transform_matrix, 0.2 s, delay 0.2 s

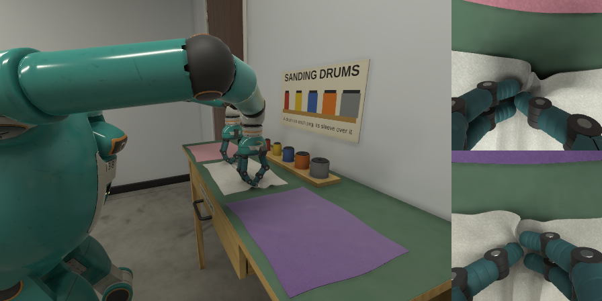R 549 -113 876, -1 -1 -100, -100 0 1, 0, tips 0 -12 143, 12 2 145, -12 4 145. L 571 103 877, -1 -1 -100, 100 1 -1, 0, tips 0 -3 142, 12 -15 145, -12 -17 145. Base. Camera 276 -668 1160, 31 91 -28, 94 -33 -5
right matrix: 0.004 -1.000 -0.013 0.549 -1.000 -0.004 -0.005 -0.113 0.005 0.013 -1.000 0.876; gripper: 0.000; thumb: 0.000 -0.012 0.143; index: 0.012 0.002 0.145; middle: -0.012 0.004 0.145
left matrix: -0.009 1.000 -0.008 0.571 1.000 0.009 -0.007 0.103 -0.007 -0.008 -1.000 0.877; gripper: 0.000; thumb: 0.000 -0.003 0.142; index: 0.012 -0.015 0.145; middle: -0.012 -0.017 0.145
base: 0.000 0.000 0.000

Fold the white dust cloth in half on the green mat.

right matrix: 0.003 -1.000 -0.012 0.549 -1.000 -0.003 -0.005 -0.113 0.005 0.012 -1.000 0.889; thumb: 0.000 0.003 0.137; index: 0.012 -0.010 0.140; middle: -0.012 -0.005 0.140
left matrix: -0.009 1.000 -0.008 0.571 1.000 0.009 -0.007 0.103 -0.007 -0.009 -1.000 0.890; thumb: 0.000 -0.015 0.135; index: 0.012 -0.003 0.141; middle: -0.012 -0.007 0.142
